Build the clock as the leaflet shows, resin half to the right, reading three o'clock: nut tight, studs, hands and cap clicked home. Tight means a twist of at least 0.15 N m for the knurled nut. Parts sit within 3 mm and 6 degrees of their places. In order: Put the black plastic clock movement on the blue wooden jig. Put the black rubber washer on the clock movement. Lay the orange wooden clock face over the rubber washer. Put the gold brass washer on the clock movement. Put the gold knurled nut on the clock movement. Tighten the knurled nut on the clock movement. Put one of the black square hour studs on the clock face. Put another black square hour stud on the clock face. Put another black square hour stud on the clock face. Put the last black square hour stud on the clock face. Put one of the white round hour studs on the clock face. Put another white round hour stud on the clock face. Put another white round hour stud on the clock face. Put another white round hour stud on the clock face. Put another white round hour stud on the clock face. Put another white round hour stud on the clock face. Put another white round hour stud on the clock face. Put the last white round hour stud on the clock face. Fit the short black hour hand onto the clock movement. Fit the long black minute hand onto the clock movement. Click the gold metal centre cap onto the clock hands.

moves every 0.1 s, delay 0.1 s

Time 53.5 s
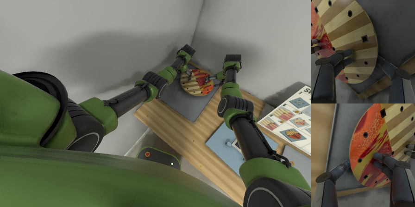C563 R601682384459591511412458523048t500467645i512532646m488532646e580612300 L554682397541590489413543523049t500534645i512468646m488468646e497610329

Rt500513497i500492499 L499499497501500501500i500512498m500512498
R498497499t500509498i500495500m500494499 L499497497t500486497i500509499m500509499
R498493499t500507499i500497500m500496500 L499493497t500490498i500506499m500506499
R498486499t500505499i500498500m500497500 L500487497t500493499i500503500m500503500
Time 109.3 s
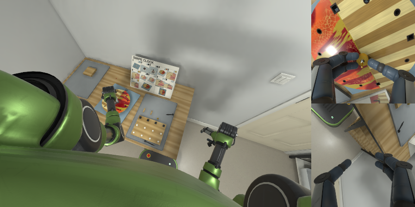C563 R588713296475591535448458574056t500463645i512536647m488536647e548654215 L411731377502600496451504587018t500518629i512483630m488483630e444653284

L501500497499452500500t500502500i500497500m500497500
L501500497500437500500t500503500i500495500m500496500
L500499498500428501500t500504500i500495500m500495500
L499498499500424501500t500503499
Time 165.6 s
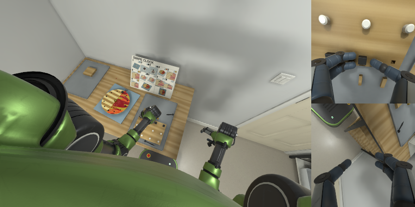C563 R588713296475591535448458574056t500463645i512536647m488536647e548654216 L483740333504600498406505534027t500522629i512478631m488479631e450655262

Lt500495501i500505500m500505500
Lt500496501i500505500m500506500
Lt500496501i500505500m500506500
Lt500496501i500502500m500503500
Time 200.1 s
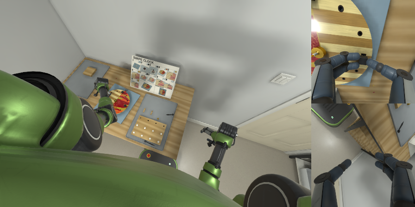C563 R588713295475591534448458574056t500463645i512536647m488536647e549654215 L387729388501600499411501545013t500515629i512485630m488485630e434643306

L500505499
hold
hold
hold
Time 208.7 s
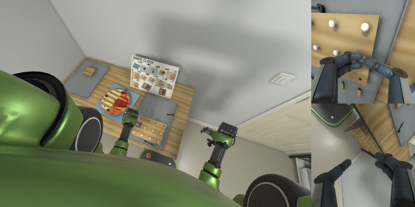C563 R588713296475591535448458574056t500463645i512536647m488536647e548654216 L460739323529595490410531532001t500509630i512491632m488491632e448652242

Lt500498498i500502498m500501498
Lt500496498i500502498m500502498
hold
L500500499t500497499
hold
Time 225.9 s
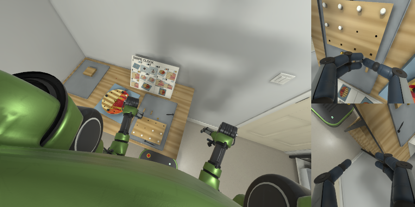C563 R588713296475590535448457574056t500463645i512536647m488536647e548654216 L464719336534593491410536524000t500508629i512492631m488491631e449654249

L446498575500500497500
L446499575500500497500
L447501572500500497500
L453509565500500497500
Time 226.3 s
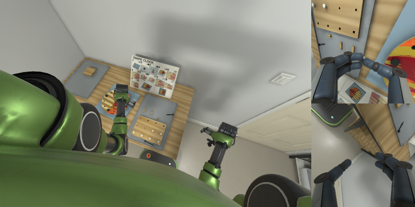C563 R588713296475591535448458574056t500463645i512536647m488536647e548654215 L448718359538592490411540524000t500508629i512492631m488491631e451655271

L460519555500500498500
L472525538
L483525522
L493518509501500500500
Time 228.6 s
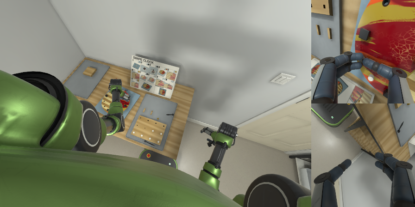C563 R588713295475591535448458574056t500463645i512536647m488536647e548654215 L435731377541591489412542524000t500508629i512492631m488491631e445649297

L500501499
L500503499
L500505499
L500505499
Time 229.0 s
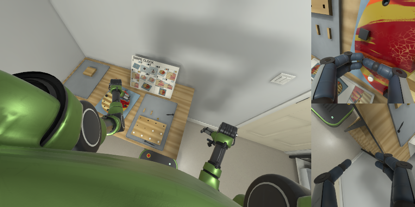C563 R588713295475591535448458574056t500463645i512536647m488536647e548654215 L435732377541591489412542524000t500508629i512492630m488491631e445649297

hold
L500502499499500500500
L500500499
L500498499
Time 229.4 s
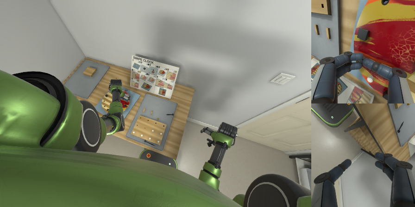C563 R588713296475591535448457574056t500463645i512536647m488536647e548654216 L435732377541591489412542524000t500508629i512492630m488491630e444649298

L500497499
L500496499
hold
L500496499
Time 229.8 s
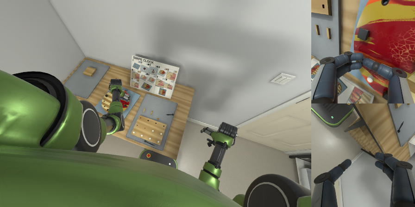C563 R588713295475591534448458574056t500463645i512536647m488536647e549654215 L435732376541591488412543523000t500508629i512492630m488491631e444648298

hold
hold
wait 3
L501500499t500500499i500500499m500500499
L501502499t500506500i500494500m500495500
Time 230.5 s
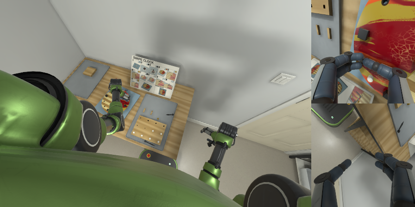C563 R588713295475591534448458574056t500463645i512536647m488536647e548654215 L435731377541590488413543523000t500508629i512492630m488491631e445649298

Lt500513500i500488500m500489500
Lt500514501i500486501m500487500
L500499498t500514502i500487501m500487501
L500499498t500512502i500493500m500494500
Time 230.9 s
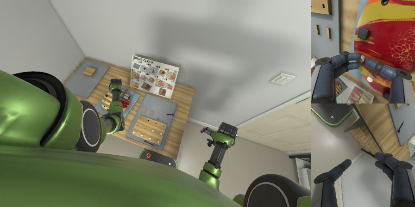C563 R588713295475591535448458574056t500463645i512536647m488536647e548654215 L435732377541591489413542523014t500515627i512484630m488483630e444648298

L499497498t500511503i500498500m500498500
L499495498500500500500t500510503
L499488498t500509503
L500481498
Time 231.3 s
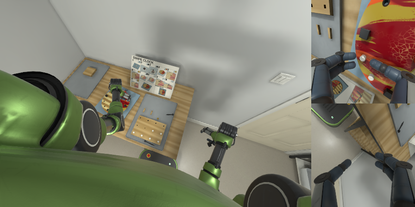C563 R588713296475591535448458574056t500463645i512536647m488536647e548654215 L435731377541591489412542523029t500523628i512478631m488477631e444649298

L501471498t500504502
L504465494t500496500
L517469479500500501500t500494499
L532479462501500502500t500494499
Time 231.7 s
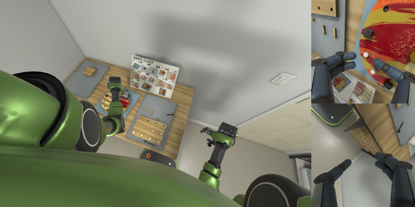C563 R588713295475591534448458574056t500463645i512536647m488536647e549654215 L436724376541591489412542523035t500529631i512478631m488477631e445650295

L546489447
L553495438501500502500
L556498434501500503500
L557499432500500503500
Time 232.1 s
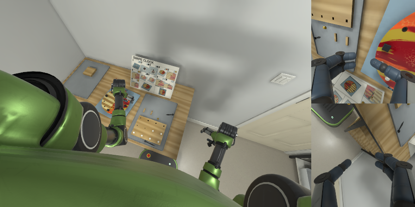C563 R588713295475591534448458574056t500463645i512536647m488536647e548654215 L447719364538592490411540524029t500524630i512478631m488477631e450654279

L557499432500500503500
L556499433500500502500
L556500433500500502500
L556500433501500502500
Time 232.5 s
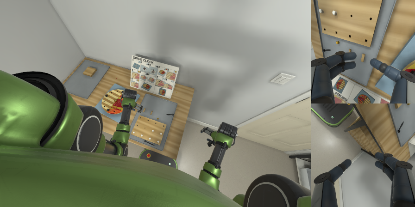C563 R588713296475591535448458574056t500463645i512536647m488536647e548654216 L464718344535593491410536524029t500524630i512478631m488477631e451655259

L556502433501500502500
L555505435500500502500
L548514442500500502500
L540524452
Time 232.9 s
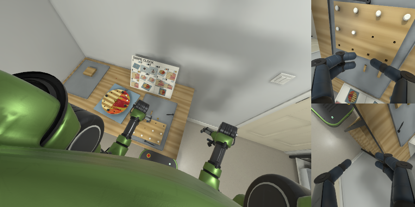C563 R588713296475591535448458574056t500463645i512536647m488536647e548654216 L482719324531595492409532524029t500523630i512478631m488477631e443653247

L527529467500500501500
L516528480
L507520490
hold
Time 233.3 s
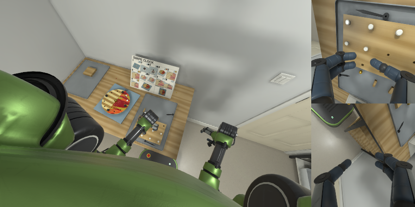C563 R588713296475591535448458574056t500463645i512536647m488536647e548654216 L492726312529595493408530524029t500523630i512478631m488477631e437652247

hold
hold
hold
hold
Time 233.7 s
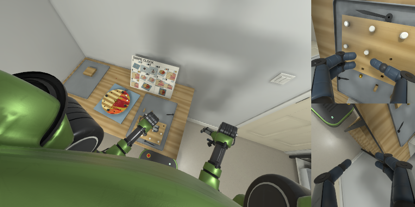C563 R588713296475591535448458574056t500463645i512536647m488536647e548654216 L493729311530595492408531524029t500523630i512478631m488477631e436652248

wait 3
L500509500t500495500i500505500m500505500
L500518500500501500500
L500525500t500495500i500505500m500505500
L501525500i500502500m500502500
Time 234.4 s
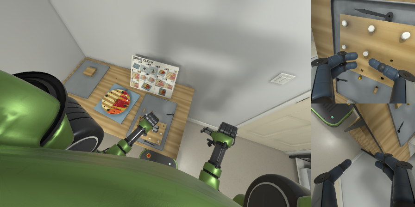C563 R588713296475591535448458574056t500463645i512536647m488536647e548654216 L493732311530595492408531524021t500520630i512482631m488481631e437653248

L500521500t500496498i500503499m500503499
L500516499t500498500i500503500m500503500
L500510499t500496498i500503499m500503499
Lt500500501i500501501m500501501
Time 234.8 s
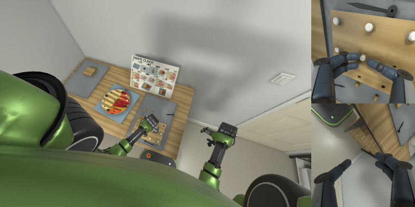C563 R588713296475591535448458574056t500463645i512536647m488536647e548654216 L493739311530595492408531525014t500516629i512485630m488484630e438653250

L500502499
Lt500501501
hold
Lm500501500
Lt500497501i500505499m500505499
L499500499t500496501m500506500
Lt500496501i500505500
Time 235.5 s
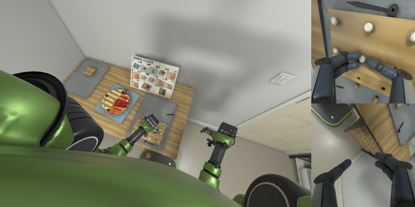C563 R588713296475591535448458574056t500463645i512536647m488536647e548654216 L493739311530595492408531525012t500514629i512486631m488486631e438653250

Lt500496500i500505500m500505500
Lt500495500i500505500m500505499
Lt500499500i500505500m500506500
L499500499t500499499i500501499m500501499
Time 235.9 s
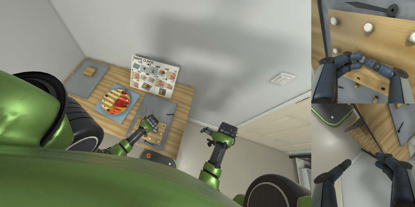C563 R588713296475591535448458574056t500463645i512536647m488536647e548654216 L493739311530595492408531525002t500510630i512491631m488491631e438653250

Lt500498498m500502498
L499501499
Lt500497499i500502499m500503499
L500500499m500503499
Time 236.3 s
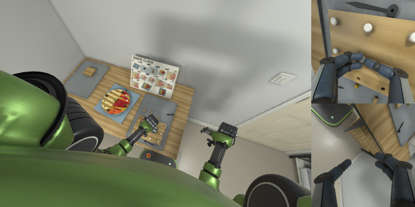C563 R588713296475591535448458574056t500463645i512536647m488536647e548654216 L493740311530595492408531525001t500510629i512491631m488491631e438653250

L500498499
L500495499
L500492499
L500489499
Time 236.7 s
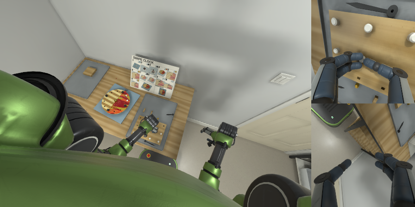C563 R588713296475591535448458574056t500463645i512536647m488536647e548654216 L493739311530595492408531525001t500509629i512492631m488491632e438653250

L500486499
L499485499
L499488500
hold
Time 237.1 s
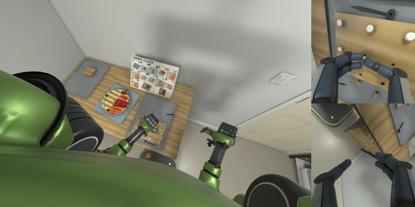C563 R588713296475591535448458574056t500463645i512536647m488536647e548654216 L493735311530595492408531525000t500508629i512492631m488492631e437653249

L500496500
hold
L500499499
hold
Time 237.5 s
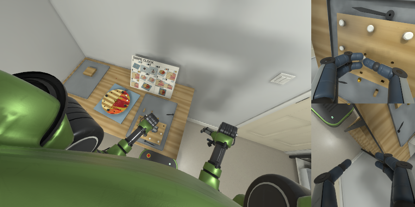C563 R588713296475591535448458574056t500463645i512536647m488536647e548654216 L493734311530595492408531525000t500508629i512492631m488492631e437653248

L500499499
L499492500
L496483502
L486472508500500499500
L474464515499500498500
L458463524499500497500
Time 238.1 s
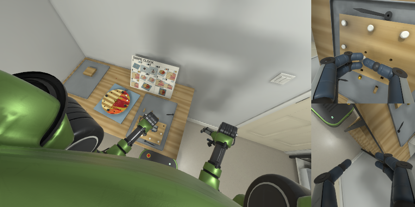C563 R588713296475591535448458574056t500463645i512536647m488536647e548654216 L492730312530595492408531525000t500508629i512492631m488492631e437652247

L445466533499500497500
L434477539500500497500
L428487543500500498500
L425495545500500498500
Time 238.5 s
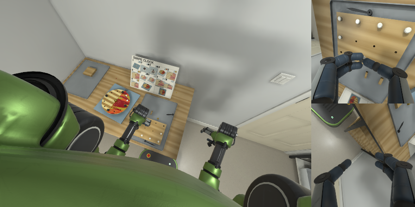C563 R588713296475591535448457574056t500463645i512536647m488536647e548654216 L478719321534594491410535524000t500508629i512492631m488492631e442652242

L424498546500500498500
L423499546500500498500
L423500546500499498500
L422501546500499498500
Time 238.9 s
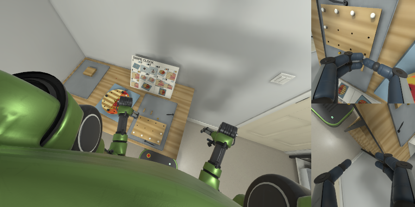C563 R588713296475591535448457574056t500463645i512536647m488536647e548654216 L455718334537592490411538524000t500508629i512492631m488492631e451654250

L424503544499500498500
L432511539
L444520533499500499500
L461525523500500499500
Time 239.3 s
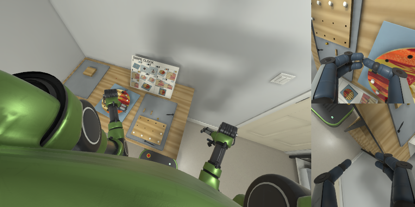C563 R588713296475591535448458574056t500463645i512536647m488536647e548654215 L433719348540591489412542523000t500508629i512492631m488492631e450655267

L477525513
L489518505
hold
hold
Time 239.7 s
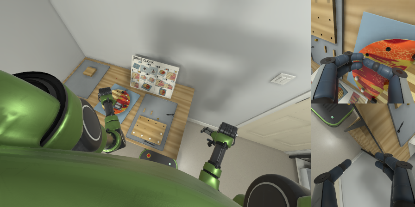C563 R589713295475591534448458574056t500463645i512536647m488536647e549654215 L423726354542590489413543523000t500508629i512492631m488492631e447654276

hold
hold
hold
hold
hold
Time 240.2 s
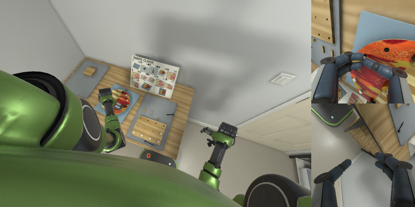C563 R588713296475591534448458574056t500463645i512536647m488536647e549654215 L423728354541591489413542523000t500508629i512492631m488492631e446654277

hold
L502502499
L503505500
L503506500
L502506500
L500506499
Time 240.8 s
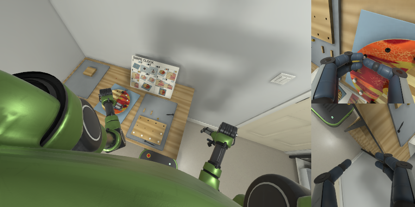C563 R588713296475591535448458574056t500463645i512536647m488536647e548654215 L423729354541591489413542523000t500508629i512492631m488492631e446654277

L500506499
hold
hold
hold
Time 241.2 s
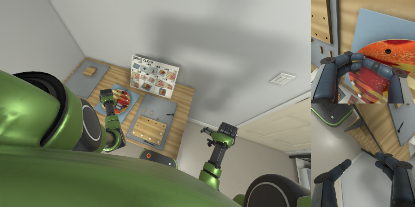C563 R588713296475591535448458574056t500463645i512536647m488536647e548654215 L423731354541591489413543523000t500508629i512492631m488492631e446654277

hold
L500502500
L500504500
L500505499
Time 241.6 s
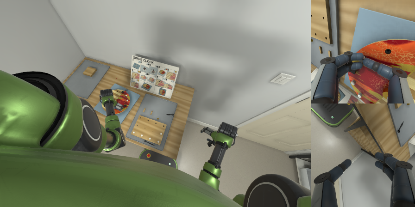C563 R588713296475591535448458574056t500463645i512536647m488536647e548654216 L423731354541591489413542523000t500508629i512492631m488492631e446654278

L500505499
hold
hold
L500500499
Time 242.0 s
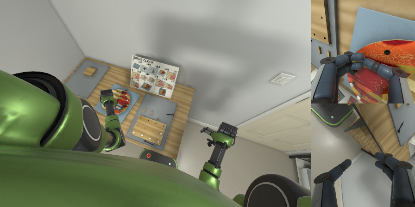C563 R588713296475591535448458574056t500463645i512536647m488536647e548654216 L423732355541591489413542523000t500508629i512492630m488493631e446654278

L500498499
L500497499
L501496499
L501496499
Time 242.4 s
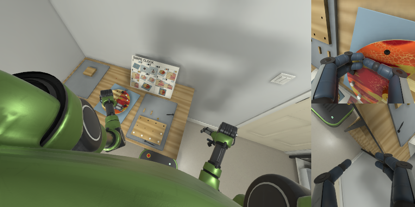C563 R589713296475591534448458574056t500463645i512536647m488536647e549654215 L423732354541591489413542523000t500508629i512493631m488493631e446654278

hold
L500497499
hold
hold
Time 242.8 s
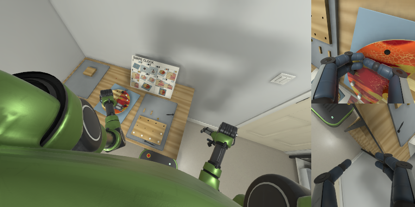C563 R588713296475591534448458574056t500463645i512536647m488536647e549654215 L423731354541591489413542523000t500509629i512493631m488493631e446654278

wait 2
L501500499t500500499i500500499m500500499
L501502499t500506500i500494500m500494500
Lt500512500i500488500m500488500
L500501499t500514501i500486500m500486500
L500499499t500513501i500486500m500486500
